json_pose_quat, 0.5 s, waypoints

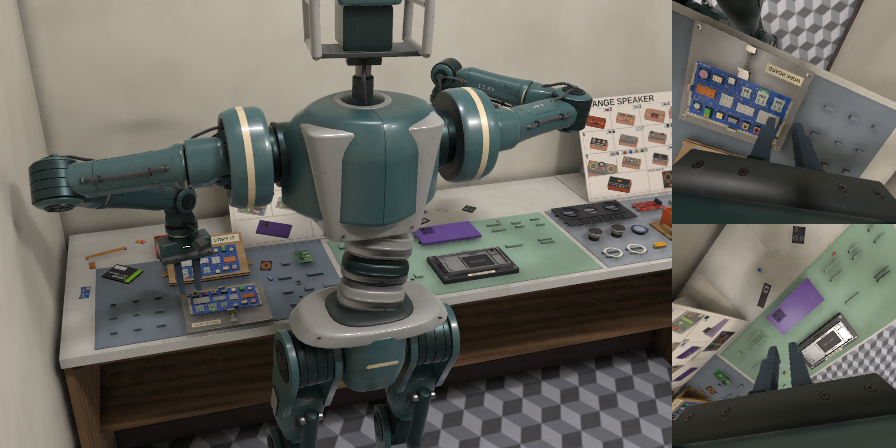R 401 -329 241, 1 1 -100, -49 -87 -1, 15. L 236 323 66, -10 -2 -100, -16 99 0, 25. Base. Camera -1133 382 953, 84 -24 -48, -27 -96 1
{"right": {"position": [0.401, -0.329, 0.241], "rotation": [0.004, -0.967, 0.256, -0.003], "gripper": 0.015}, "left": {"position": [0.236, 0.323, 0.066], "rotation": [0.050, 0.078, -0.996, 0.005], "gripper": 0.025}, "base": [0.000, 0.000, 0.000]}

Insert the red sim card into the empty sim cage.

{"right": {"position": [0.401, -0.328, 0.241]}, "left": {"position": [0.415, 0.413, 0.072], "rotation": [-0.014, 0.301, -0.953, -0.005]}}
